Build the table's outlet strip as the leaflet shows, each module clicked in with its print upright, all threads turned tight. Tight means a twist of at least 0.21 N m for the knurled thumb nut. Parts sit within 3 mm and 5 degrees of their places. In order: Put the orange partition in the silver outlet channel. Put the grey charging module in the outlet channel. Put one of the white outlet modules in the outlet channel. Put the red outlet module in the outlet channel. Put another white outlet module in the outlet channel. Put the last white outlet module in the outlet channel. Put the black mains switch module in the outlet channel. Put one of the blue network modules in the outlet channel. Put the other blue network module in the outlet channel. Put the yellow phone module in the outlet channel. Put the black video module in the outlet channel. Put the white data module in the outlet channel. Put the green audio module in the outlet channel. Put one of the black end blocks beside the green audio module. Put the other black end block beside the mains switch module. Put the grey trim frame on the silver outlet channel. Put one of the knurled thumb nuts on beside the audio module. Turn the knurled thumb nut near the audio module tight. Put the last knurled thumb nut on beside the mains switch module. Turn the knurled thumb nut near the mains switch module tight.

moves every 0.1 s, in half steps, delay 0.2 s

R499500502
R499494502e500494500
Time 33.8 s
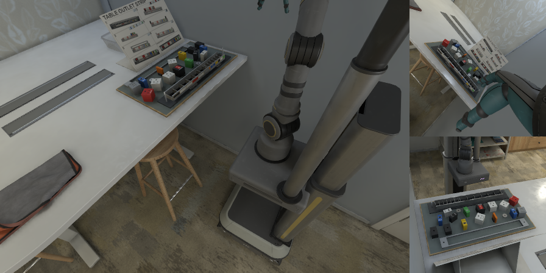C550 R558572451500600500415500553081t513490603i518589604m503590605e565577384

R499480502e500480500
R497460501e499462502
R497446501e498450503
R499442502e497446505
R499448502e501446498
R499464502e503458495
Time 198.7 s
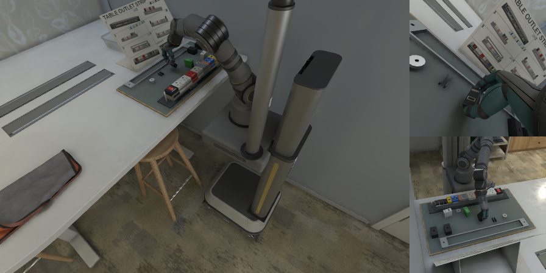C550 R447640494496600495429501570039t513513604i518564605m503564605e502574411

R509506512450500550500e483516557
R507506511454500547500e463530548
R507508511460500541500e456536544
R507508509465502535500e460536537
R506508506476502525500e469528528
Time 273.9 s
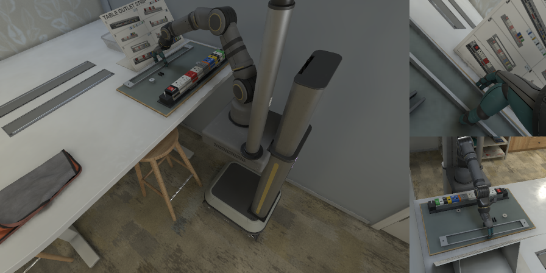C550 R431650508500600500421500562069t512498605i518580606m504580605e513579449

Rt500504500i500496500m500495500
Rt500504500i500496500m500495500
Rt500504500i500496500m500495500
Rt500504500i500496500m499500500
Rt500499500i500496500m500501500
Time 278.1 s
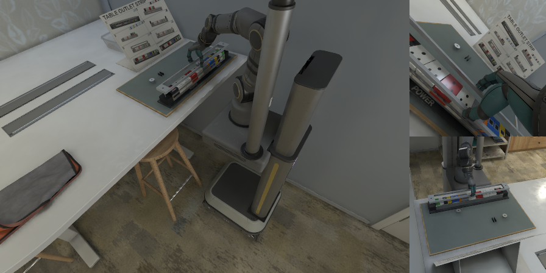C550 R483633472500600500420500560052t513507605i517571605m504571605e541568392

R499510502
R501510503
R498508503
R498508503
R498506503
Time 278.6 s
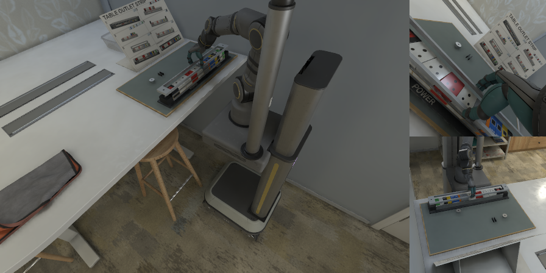C550 R483635472501600500420500559052t513507605i517571605m504571605e541568393

R501506503
R503506499
R503506499
R503508499
R499508502
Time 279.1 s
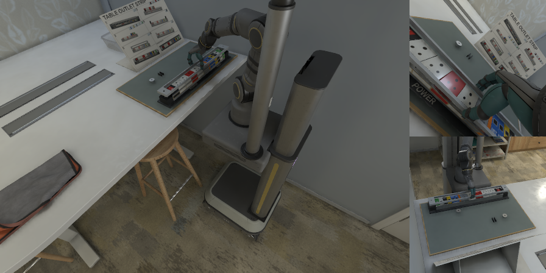C550 R483637473501600500420500559052t513507605i517571605m504571605e541567393

R498508503
R496508502
R499500502
R498496503
hold
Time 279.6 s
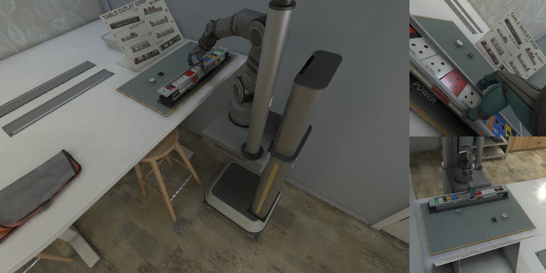C550 R483638472500600500420500559052t513507605i517571605m504571605e541567394

hold
R499500502
hold
hold
R499502502500502500500
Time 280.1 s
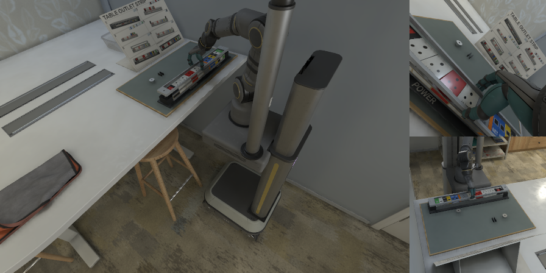C550 R483637473501600500420500559052t513507605i517571605m504571605e541567394

R500502500500506500500
R502504501
R501504503
R498504503500498500500
R497504505500496500500
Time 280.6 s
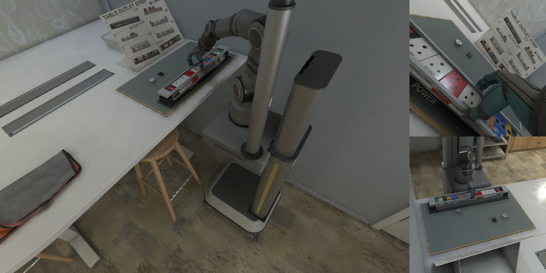C550 R483638472501600500421500561052t512507605i517571605m504571605e541567393

hold
R498502503
R498502503500498500500
Ri500475495m499485496
hold
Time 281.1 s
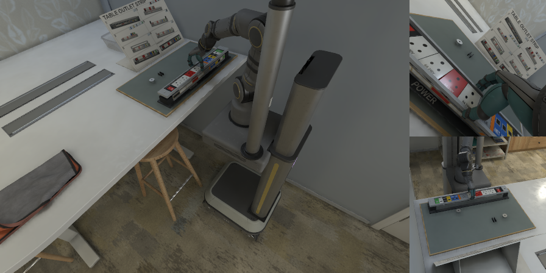C550 R482639473501600500420500560052t512507605i517571605m504571605e541567394

hold
R499500502
R500502500
R498506499
R498508499
R500510500
hold
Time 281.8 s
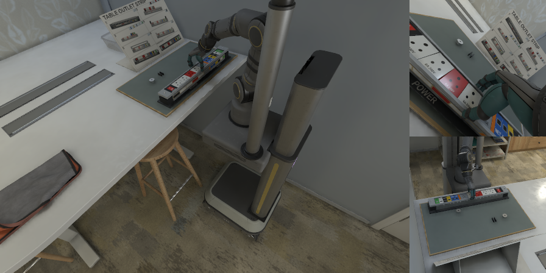C550 R482639473501600500420500559052t513506605i518570605m503571605e541567395

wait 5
R498502503
hold
hold
hold
Rt502531494i500481497m500489498
Rt500511500i500494500m500496500
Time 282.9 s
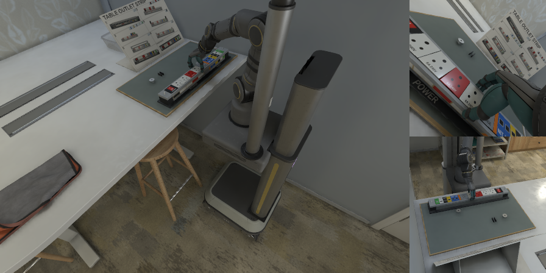C550 R482641473501600500420500559052t513506605i518571605m503571605e541567395

Rt500499500i500501500m500501500
Rt500499500i500501500m500501500
Rt500499500i500502500m500502500
Rt500499500i500502500m500502500
Rt500495499i500506500m500506500
Rt500493499i500508500m500507500
Rt500496500i500505500m501505500
Rt500499500i500501500m501501500
Rt500502501
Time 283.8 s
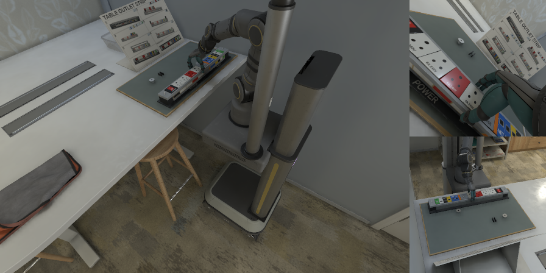C550 R482641473501600500420500559065t512500604i518578605m503577605e541567396

Rt500502500
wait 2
R500498500
R502492501
R501484503
R501472503
R498466503
R499472502
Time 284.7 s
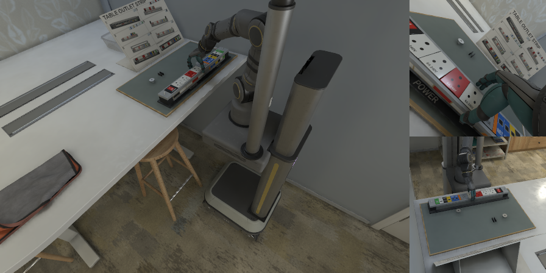C550 R482640473501600500419500559066t512500604i518579605m504578605e541567395

hold
hold
hold
hold
R499490502t500507500i500495500m500495500
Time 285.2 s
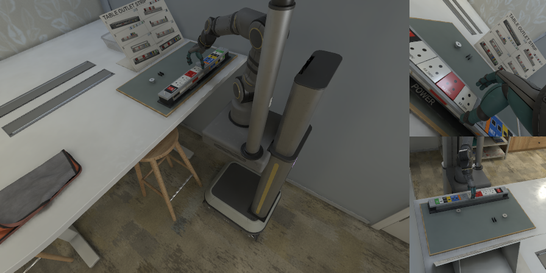C550 R482635473501600500420500559066t512500604i518579605m504578605e541567393

R500482504500502500500t500512500i500489500m500489500
R500482516500510500500t500513500i500489500m500488500
R500490532499522502500t500504500i500498500m500499500
R500496567499546502500t501516498i499491499m500495499
R500500599500566500500t500502500i500496500m500497500
R499500625501582498500t501512499i500490499m500493499
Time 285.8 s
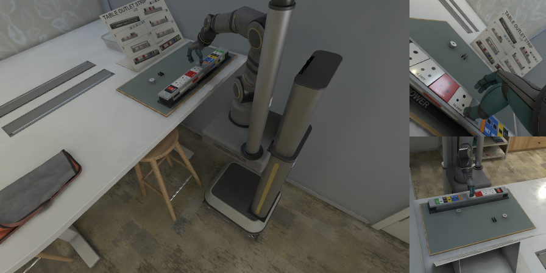C550 R482633476500600500424500565046t513511604i518569606m504569605e540567393

R499502629501586498500t500496501i500501500m500498500
R499508608502574501500
R499514581503554502500
R499518546503530502500
R500520521502514501500m500501500
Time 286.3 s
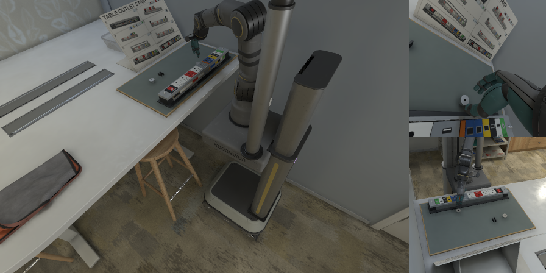C550 R482634498501600499468501595036t513516605i517564605m504564605e530565407

R499516506t500499500
hold
hold
hold
hold
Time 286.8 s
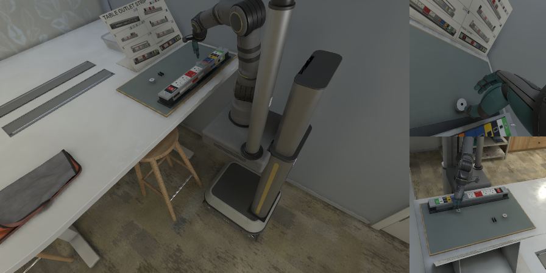C550 R482637502500600500477500597039t513514605i517565605m504565605e529564414

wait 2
R503524502
R503546502
R503564502
R499562502
R499550502
R499536502
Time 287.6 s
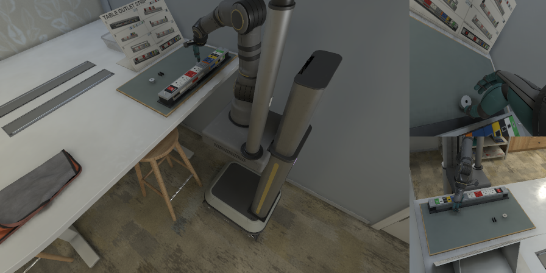C550 R483644502500600500477500597039t513514605i517565605m504565605e530564417

R500522500
hold
hold
hold
hold
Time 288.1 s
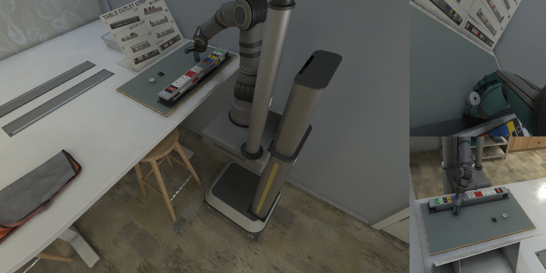C550 R483650502500600500477500597039t513514605i517565605m504565605e533564423

hold
R499498502
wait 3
Rt500503500i500498500m500498500
Rt500505500i500495500m500495500
Rt500505500
Rt500505500i500496500m500495500
Rt500505500i500496500m500495500
Rt500505500i500496500
Rt500505500i500496500m500495500
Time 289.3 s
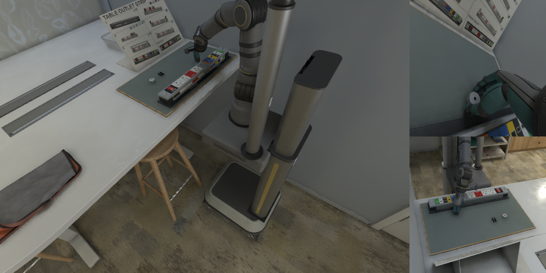C550 R483650502500600500477500597030t513518605i517561605m504560605e533564423

Rt500500499i500496500m500495500
Rt500503499i500499500m500499500
Rt501510498i500496499m500499499
Rt501517496i500493498m500498499
Rt501518495i500491497m500496498
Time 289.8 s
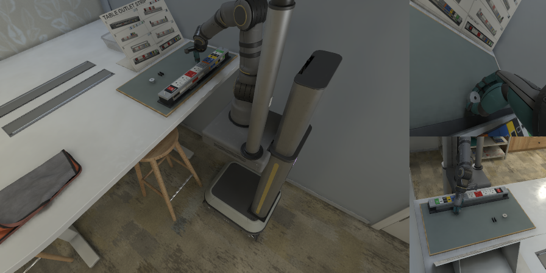C550 R483650502500600500477500597023t513521605i517556605m503556606e533564423

R499496502i500489497m500494498
R501480503m500493498
R501460503
R502430501e466498439
R505410503
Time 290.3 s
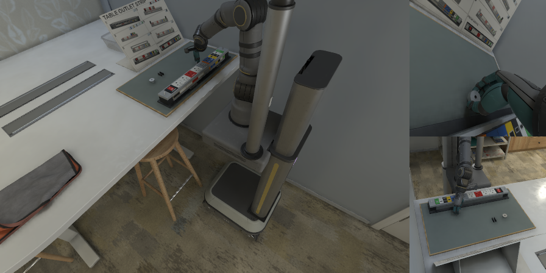C550 R483648502500600500477500597020t513524604i518557605m503556605e533564423

R525412512500492500500
R554432527499484502500
R592460545499472502500
R622482560499464502500
R637496567500460500500
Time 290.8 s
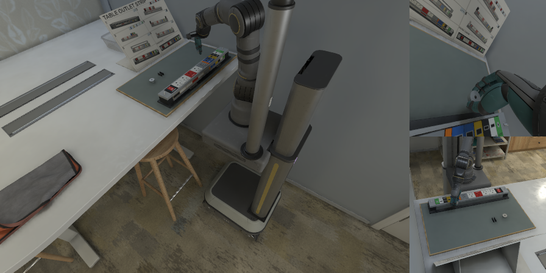C550 R488633505500600500473500596020t513524604i518556605m503556605e528564412

R636502568500460500500
R611504556501468498500
R579508539501476498500
R543506521
hold
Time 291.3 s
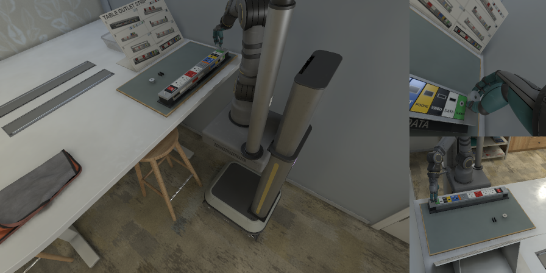C550 R514632517499600499449500586020t513524604i518556605m503556605e535564421

R505500503
hold
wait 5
R500502500
R500504500502498501500
R500508500
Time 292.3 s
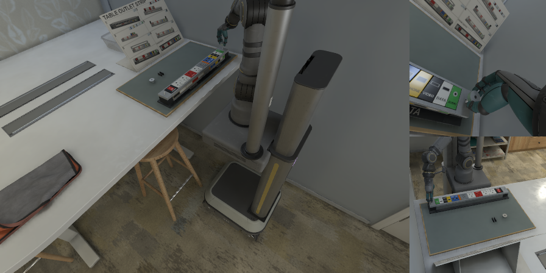C550 R518633519500600500446500584020t513524604i518556605m503556605e537564424

R500512500
R500514500
R499514502
R499514502
R499514502
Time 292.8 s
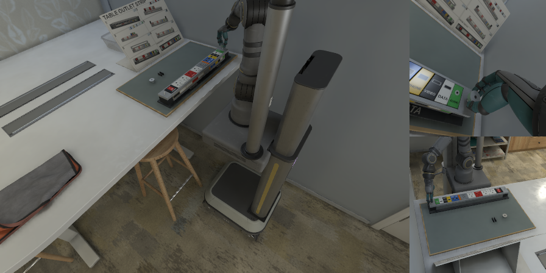C550 R518635519499600501445499584020t513524604i518556605m503556605e537564424

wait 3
Rt501508498i499494499m501497499
Rt501500500i500499500m500499500
Rt500499500i500501500m500501500
Rt500499500i500502500m500502500
Rt500499500i500502500m500503500
Rt500498500i500503500m500503500
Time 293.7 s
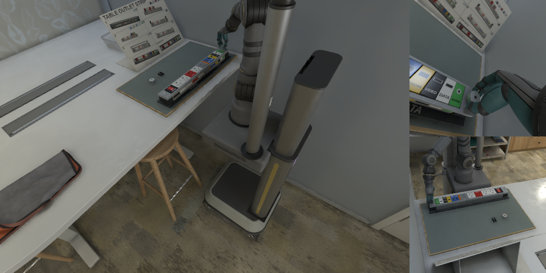C550 R518637519499600501445499584023t513521605i518558605m503557605e537564425

Rt500497500i500503500m500503500
Ri500501500
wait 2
R490498494
R469496482
R463496469
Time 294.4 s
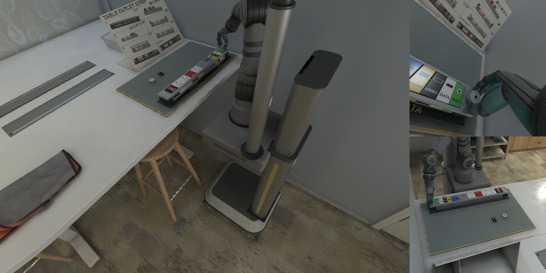C550 R518637519499600500445499584029t513518605i518560605m503560605e537564425

R472496456
R504498470
R533500503
R559500534
R576502549
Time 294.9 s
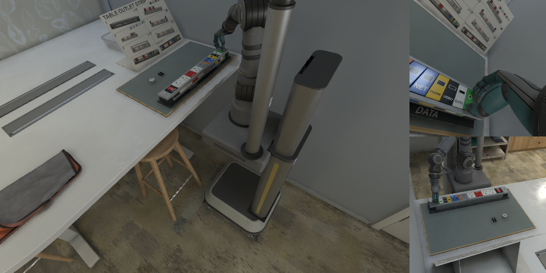C550 R514636513500600501445499584029t513518605i518560605m503560605e535564419

R567500556498502499500
R522500562m499492498
R470500547i498492499m500498499
R445502514i499498500
R443500483
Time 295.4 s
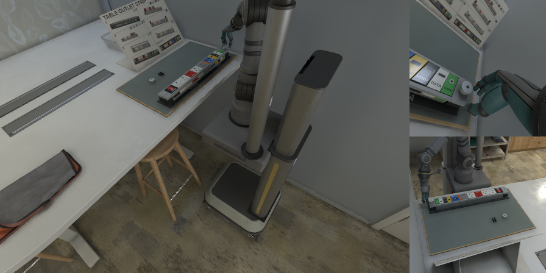C550 R523636523499600500445500584030t513518605i518561606m503560605e539565427

R443498471i500501500
R449498456
R471500434t509507500
R509500441t507510500
R543500481t502503500
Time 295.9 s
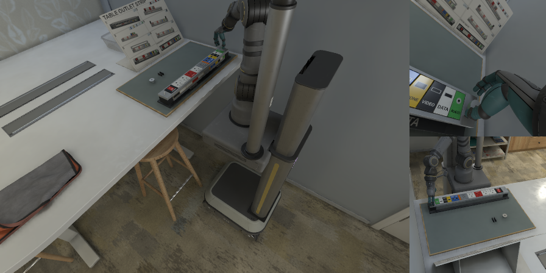C550 R513636519500600500445500584035t511513605i518560605m503560605e537565426

R565500524t499500500
R578502546
R565502555m499496500
R520502561m499493500
R470500547i499492499m500498500
